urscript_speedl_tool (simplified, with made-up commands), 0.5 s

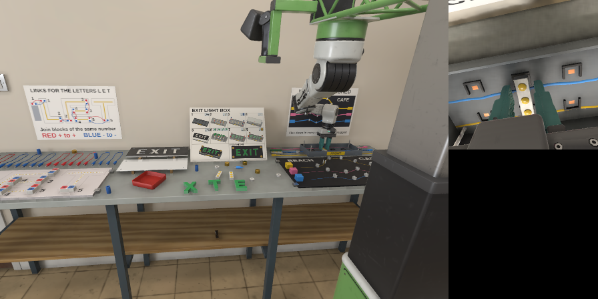R 619 509 1388, 0 100 0, 99 0 11, 30. Base. Camera 537, 1 36 93, 100 -2 0

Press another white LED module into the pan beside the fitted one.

speedl(in_tool([-0.014, -0.025, -0.133, -0.02, 0.01, 0.00]), a=5)
rq_move(120)
set_base([0.000, 0.000, 0.000])
